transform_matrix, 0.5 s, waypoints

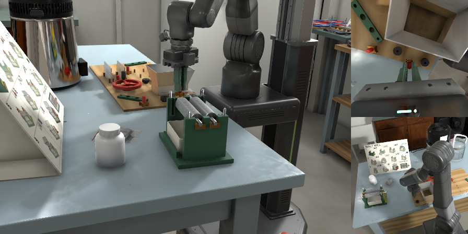R 360 130 889, 0 0 -100, -92 -39 0, 10. Base. Camera 823 1241 1256, -35 -86 -36, -93 37 3
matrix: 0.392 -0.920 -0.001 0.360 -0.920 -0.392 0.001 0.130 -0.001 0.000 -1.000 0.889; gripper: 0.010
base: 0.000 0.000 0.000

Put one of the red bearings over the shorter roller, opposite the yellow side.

matrix: 0.622 -0.783 0.003 0.386 -0.783 -0.622 -0.002 0.220 0.004 -0.001 -1.000 0.951; gripper: 0.000
